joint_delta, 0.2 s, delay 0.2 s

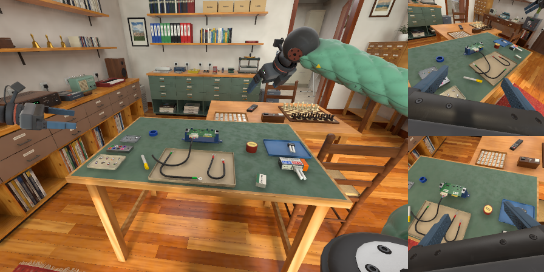R joints 74 99 -44 126 -105 81 39, 575 -623 382, 68 -25 -69, -24 -96 11, 110. L joints 59 22 -28 89 99 -78 138, 878 27 291, 5 -94 -35, -100 -2 -8, 110. Torso joints 534. Camera 136 -55 526, 74 -49 -47, -55 -83 0

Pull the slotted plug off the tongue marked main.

R461402488434461532588500 L500500500501500500500500
